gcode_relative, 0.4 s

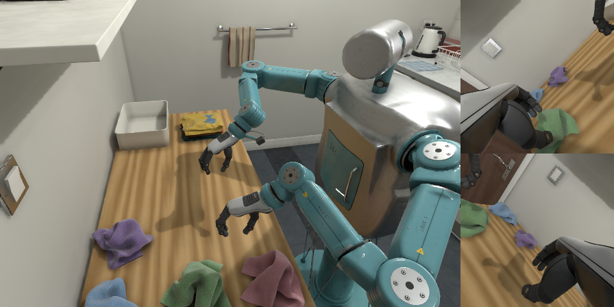R 520 -124 183, 17 3 -99, 97 17 17, 40, tips 15 19 124, 21 74 125, 4 74 126. L 512 144 183, 17 -2 -98, -98 11 -17, 40, tips 15 -19 124, 21 -74 125, 4 -74 125. Base. Camera 636 639 772, -18 -81 -56, -98 21 0

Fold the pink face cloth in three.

T1 G91 G1 X0.0 Y0.0 Z0.0 A0.0 B0.0 C0.0 S40.2
M100 (base) -0.1 67.5 0.2
